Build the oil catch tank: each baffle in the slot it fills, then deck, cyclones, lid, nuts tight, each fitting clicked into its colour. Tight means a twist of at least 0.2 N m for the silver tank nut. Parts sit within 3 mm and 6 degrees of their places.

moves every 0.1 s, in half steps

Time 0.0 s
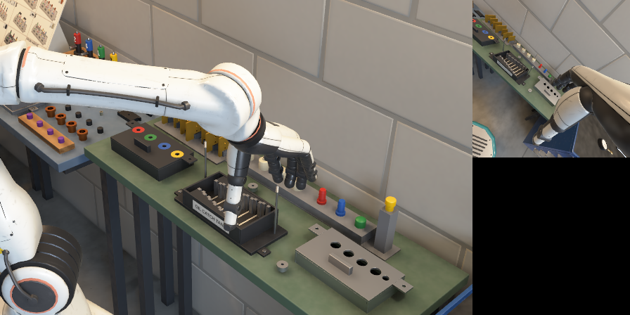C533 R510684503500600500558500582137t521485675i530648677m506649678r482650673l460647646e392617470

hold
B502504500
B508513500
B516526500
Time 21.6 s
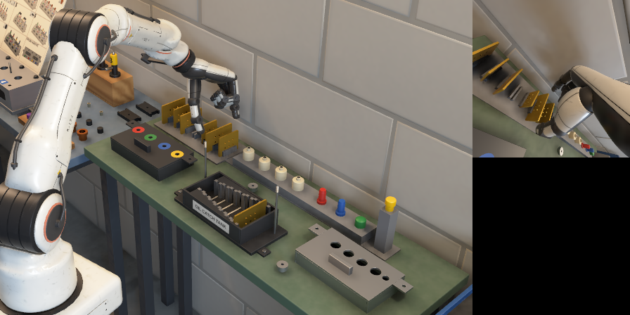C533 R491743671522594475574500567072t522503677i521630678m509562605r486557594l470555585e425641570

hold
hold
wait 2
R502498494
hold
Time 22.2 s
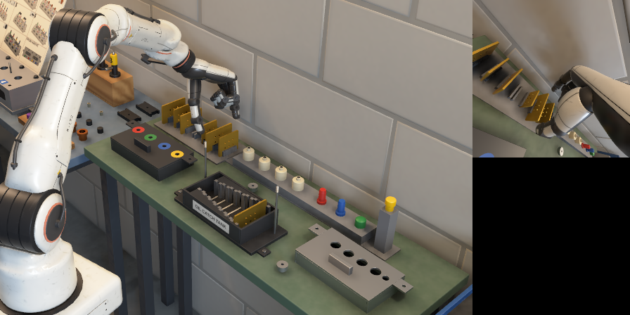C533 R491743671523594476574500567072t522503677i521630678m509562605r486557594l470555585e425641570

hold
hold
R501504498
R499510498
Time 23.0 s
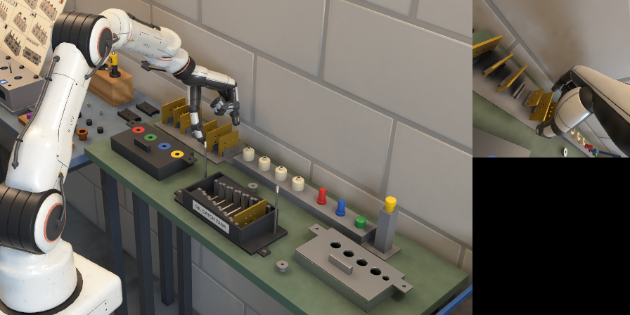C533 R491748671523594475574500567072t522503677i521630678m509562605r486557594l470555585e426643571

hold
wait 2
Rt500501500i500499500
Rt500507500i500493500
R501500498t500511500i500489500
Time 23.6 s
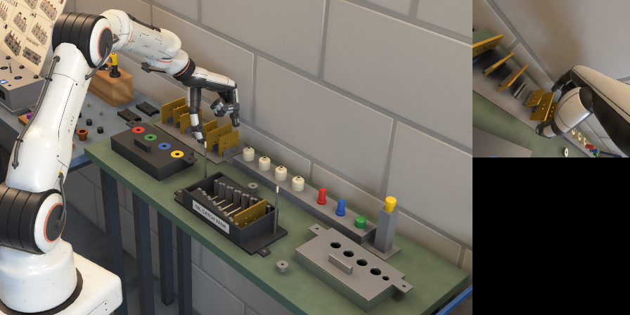C533 R491749671523594475574500567069t522505677i521627678m509562605r486557594l470555585e426643572

Rt499500500i500501500
Rt500502500i500498500m500500499r500500499l500500499
Rt501509500i501491500m500500496r500500496l501500496
Rt501520499i501480499m500499495l501501496
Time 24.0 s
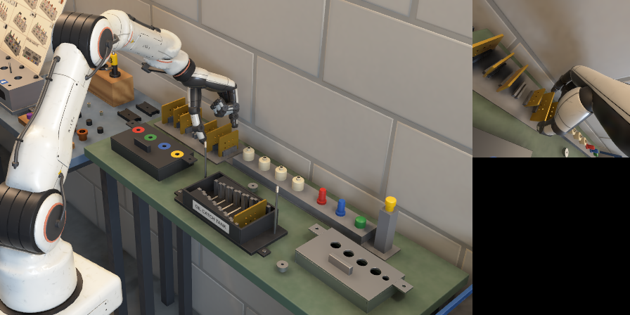C533 R491749671523594475574500567061t522510677i521622678m509562604r486557592l470555583e426643572

Rm500500495r500500496l501501496
Rt500520499i501480499m500500495r500500496l501501496
Rm500500496r500500496
Rm500500496r499501496l500501497
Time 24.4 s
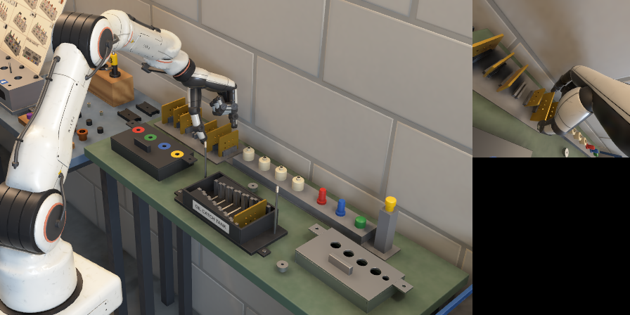C533 R491749671523594475574500567059t521512677i521621678m509562597r486557586l470557578e426643572

Rm500500496r499501496l500501497
Rm500500496r500501496l500501497
Rm500500496r500501496l500501497
hold
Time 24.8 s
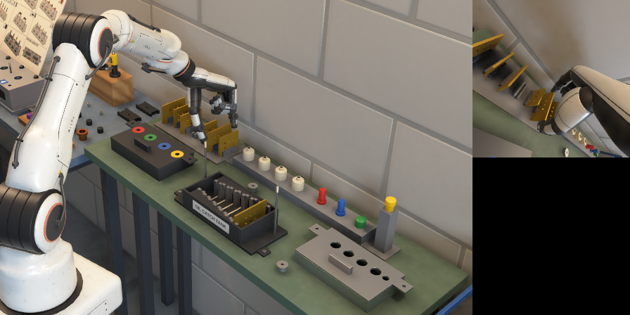C533 R491749671523594475574500567059t521512677i521621678m509562592r486558582l469558574e426643572

R501496496m500502498r499502498l500501498
R501486496
R499474498
R501454498
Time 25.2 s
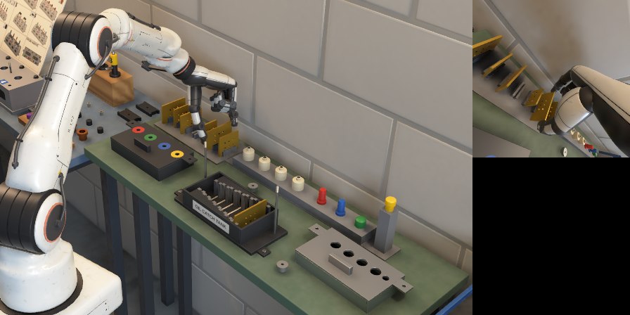C533 R491747671523594475574500567060t521512677i521621678m509564590r486560580l469559572e426642571

R502442494
R507436485
R511440476
R520450460
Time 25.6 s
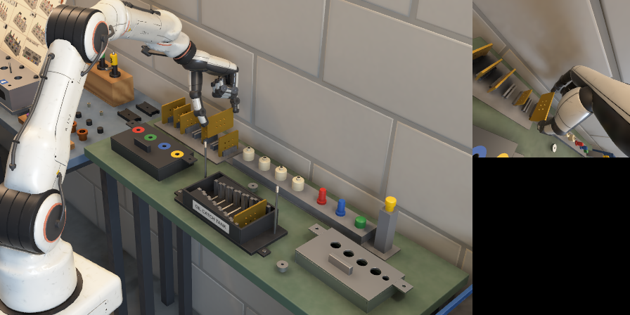C533 R492734668523594475574500567060t521512677i521621678m509564590r485560580l469559572e425637566

R526462443
R535474425
R542486410
R544494403
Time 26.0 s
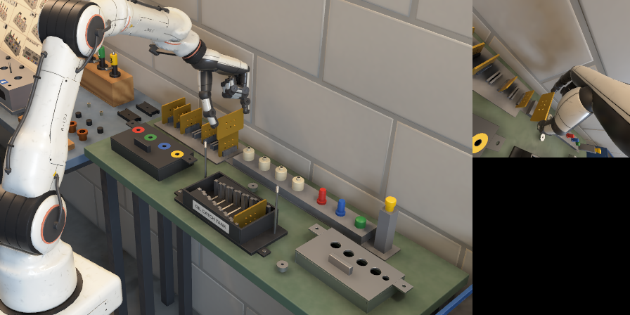C533 R500729653523594475574500567060t521512677i521621678m509564590r485560580l469559572e425629555

R540496401
R535496398
R527498397
R517498395
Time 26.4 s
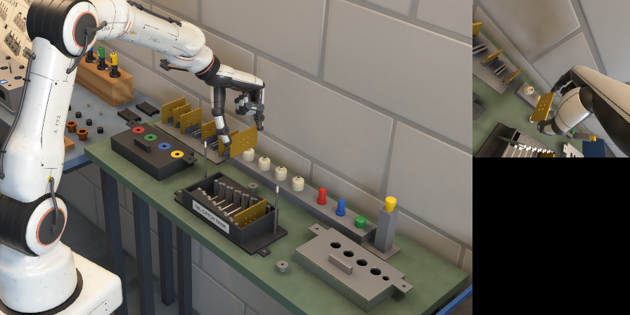C533 R508729631523594475574499567060t521512677i521621678m509564590r485560580l469559572e424622541

R511498395
R503496392
R497496393
R491498393
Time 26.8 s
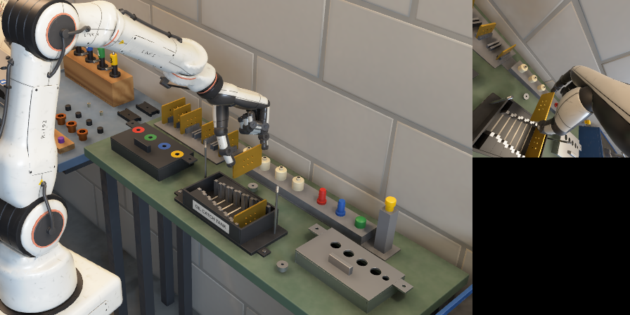C533 R509729611523594476574499567060t521512677i521621678m509564590r485560580l469559572e418617526

R490498397
R489498411
R490502428
R494514452
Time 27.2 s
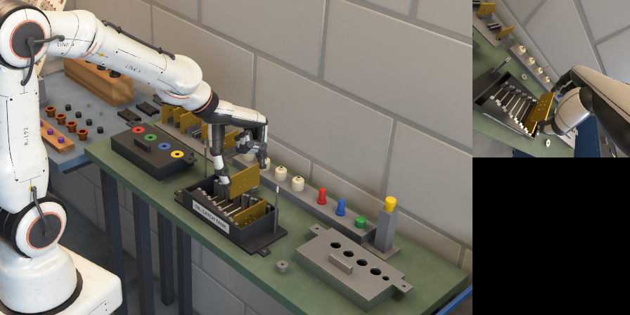C533 R507729588523594476574499567060t521512677i521621678m509564590r485560580l469559572e409615514

R498524472
R500528487
R499522496
R498514499
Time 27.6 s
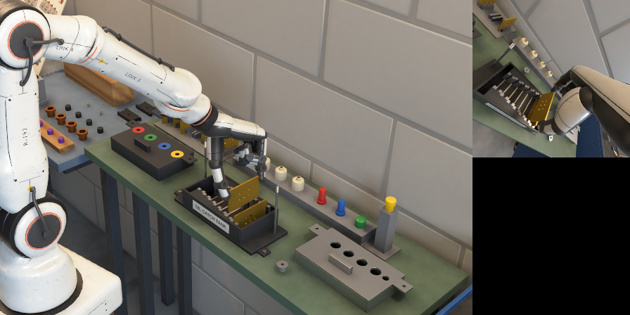C533 R507735585523594475574500567060t521512677i521621678m509564590r485560580l469559572e410615515

hold
hold
R501498498
hold
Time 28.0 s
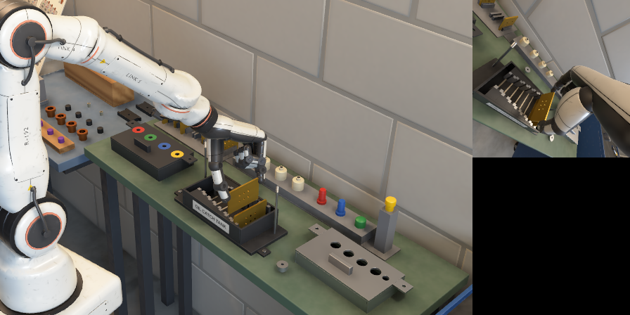C533 R507735585523594475574500567060t521512677i521621678m509564590r485560580l469559572e411615515

hold
hold
hold
R498498499
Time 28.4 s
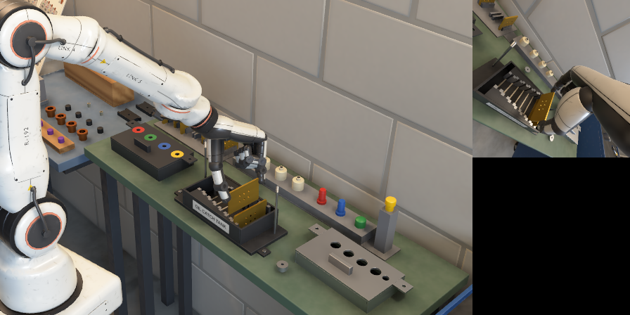C533 R507736585523594475574500567060t521512677i521621678m509564590r485560580l469559572e411615515

R498498501
hold
hold
hold
R501504498
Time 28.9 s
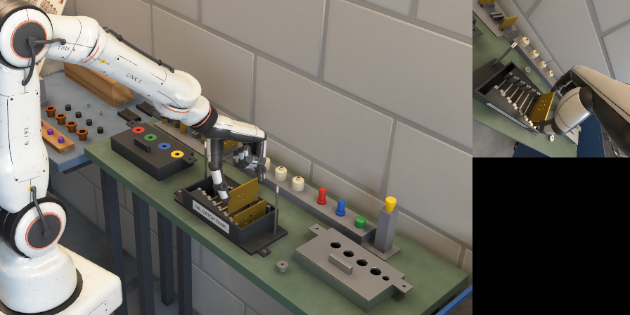C533 R507736585523594475574500567060t521512677i521621678m509564590r485560580l469559572e411615515

R502510499501502502500
R502514499
R501512498502500501500
hold
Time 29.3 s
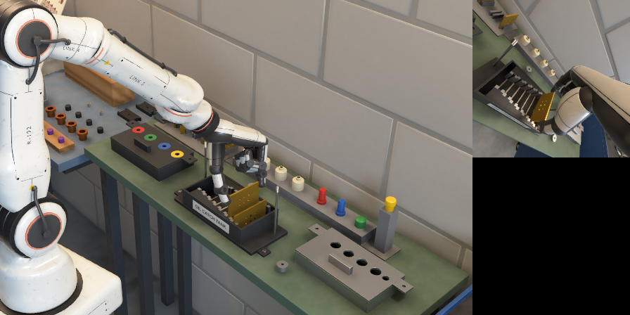C533 R507739585522594475575500566060t521512677i521621678m509564590r485560580l469559572e412615517

hold
hold
hold
R498506499
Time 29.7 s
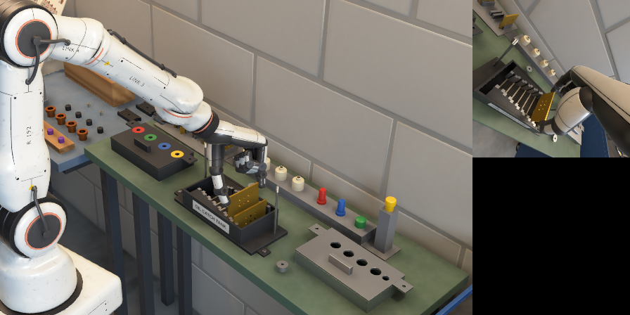C533 R507739585522594475575500566060t521512677i521621678m509564590r485560580l469559572e412615517

R498516499
R498526499
R500530500499498498500
R499526498
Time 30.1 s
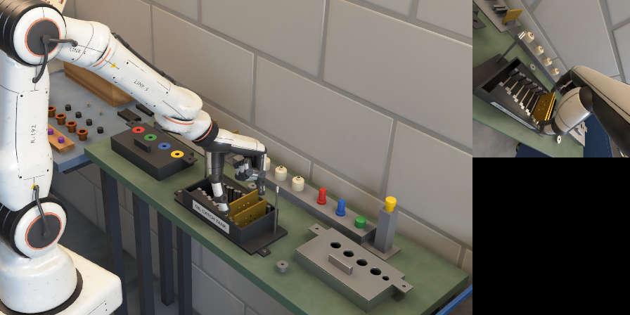C533 R507745585523594475574500567060t521512677i521621678m509564590r485560580l469559572e415616519

R499520498t501515499i501485499m500500499r500501499
R499510498t500505500i500495500r500501500
Rt500499500i500501500m500500501r500499500
Rt500499500i500502500m500500501r500499500
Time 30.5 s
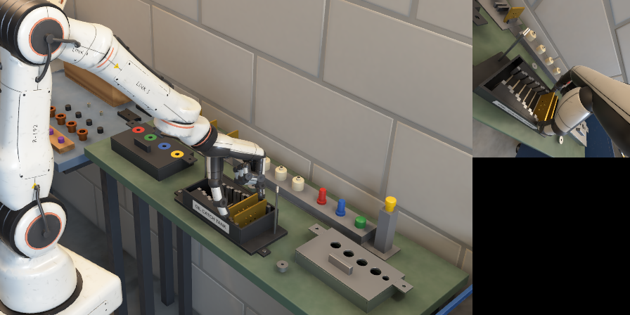C533 R507747585523594475574499567062t521510677i521622678m509564590r486560580l469559572e416616521

Rt500499500i501502500
Rt500498500i501502500
R500500500t500494500i500505500m500499502r500500502l500499502
Rt500494500i500506500m500499507r500499505
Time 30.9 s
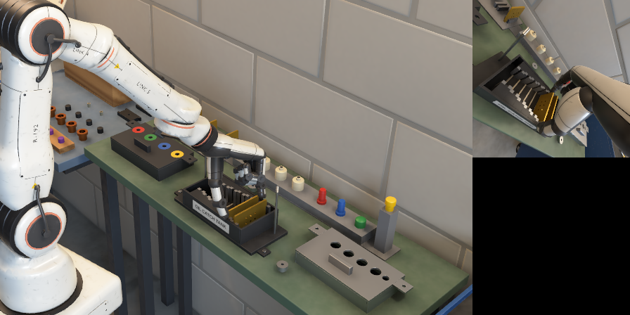C533 R507747585523594475574500567068t521506677i521627678m509563592r486559581l469559573e416616521

Rm500498510l501497507
Rm500499510r500498509l501499504
Rm500500507l502497505
Rm500500504r500499506l501498504
